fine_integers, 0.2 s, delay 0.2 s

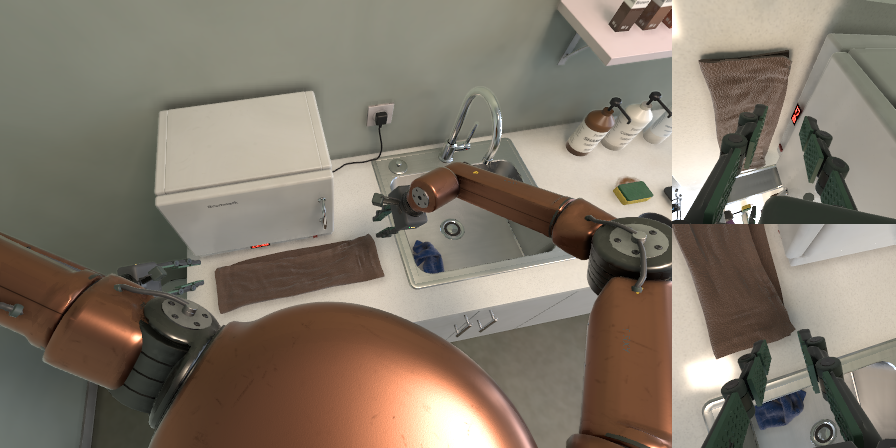R 542 130 1077, 7 36 -93, 78 57 28, 34. L 208 517 1061, 62 -16 -77, 71 53 47, 40. Camera 41 29 1951, 45 21 -87, 43 -90 0
54242,13015,107661,-13104,-26970,-5445,3398,20844,51691,106129,12486,21171,2444,4000

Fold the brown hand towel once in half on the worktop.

done
